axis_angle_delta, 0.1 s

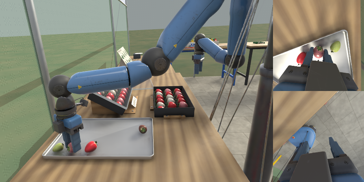R 308 -383 90, 0 0 -100, 1 -100 0, 71. L 460 614 28, 0 0 -100, 100 -5 0, 33. Base. Camera -52 935 421, 54 -77 -34, -83 -55 -5

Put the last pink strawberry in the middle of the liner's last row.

left position: 0.0 0.0 0.4; rotation: 0.07 -0.28 -0.96 0.1; gripper: 3.1
base: 0.0 0.0 0.0
